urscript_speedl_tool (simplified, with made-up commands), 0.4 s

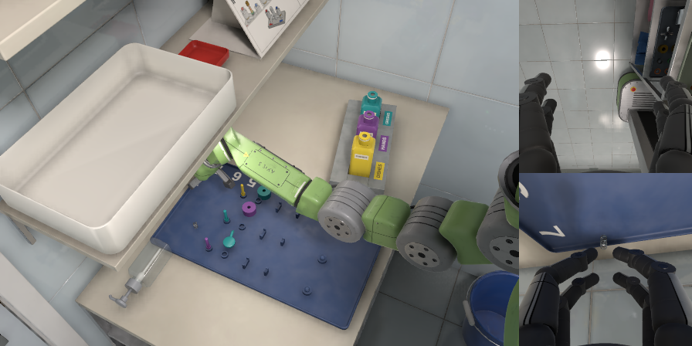R -239 973 816, -45 82 36, -62 0 -78, 17, tips 18 -17 147, 18 17 147, -18 17 147, -18 -17 146. L -260 990 108, 0 100 0, 51 0 86, 126, tips 18 74 147, 18 -74 147, -18 -74 147, -18 74 147. Base. Camera 1873, -5 77 64, 100 7 0

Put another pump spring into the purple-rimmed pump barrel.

right: speedl(in_tool([-0.001, -0.004, 0.002, 0.00, 0.00, 0.00]), a=5)
right: rq_move(219)
right: set_thumb([0.000, 0.000, 0.000])
right: set_index([0.000, 0.000, 0.000])
right: set_middle([0.000, 0.000, 0.000])
right: set_ring([0.000, 0.000, 0.000])
left: speedl(in_tool([0.000, 0.001, -0.001, 0.00, 0.00, 0.00]), a=5)
left: rq_move(0)
left: set_thumb([0.000, 0.000, 0.000])
left: set_index([0.000, 0.000, 0.000])
left: set_middle([0.000, 0.000, 0.000])
left: set_ring([0.000, 0.000, 0.000])
set_base([0.000, 0.000, 0.000])
